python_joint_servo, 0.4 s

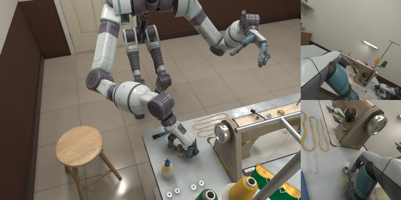R joints 90 25 -42 81 43 -69 -9, 951 -113 9, 18 -14 -97, 76 64 5, 19, tips 24 31 133, 25 85 135, 8 54 93. L joints 45 39 20 132 59 -67 65, 675 320 245, 45 -76 -46, -89 -44 -15, 119, tips 21 13 152, 30 -130 154, 6 -130 154. Torso joints 285. Camera 1367 -374 847, -66 20 -72, 29 96 0
right.servo_j([1.569, 0.435, -0.739, 1.414, 0.756, -1.202, -0.163])
right.gripper.move(0.019)
right.move_thumb(0.024, 0.031, 0.133)
right.move_index(0.025, 0.085, 0.135)
right.move_middle(0.008, 0.054, 0.093)
left.servo_j([0.780, 0.673, 0.357, 2.302, 1.022, -1.176, 1.129])
left.gripper.move(0.119)
left.move_thumb(0.021, 0.013, 0.152)
left.move_index(0.030, -0.130, 0.154)
left.move_middle(0.006, -0.130, 0.154)
torso.move(0.285)

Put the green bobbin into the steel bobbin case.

right.servo_j([1.562, 0.435, -0.740, 1.409, 0.753, -1.193, -0.166])
right.move_middle(0.008, 0.055, 0.093)
